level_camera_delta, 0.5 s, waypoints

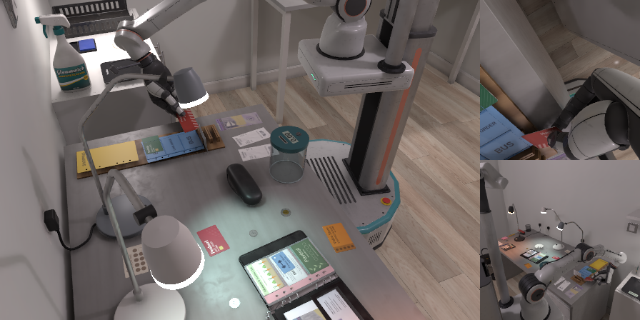R -208 766 1120, 71 42 -57, -15 87 46, 0, tips 21 56 177, 23 75 179, 9 62 105, -14 57 94, -30 55 84. Base. Camera 809, 0 66 75, 100 1 0

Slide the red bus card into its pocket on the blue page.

R496488503500500500500t501508497i502490496m500499491r500500492l501501493 B500500500
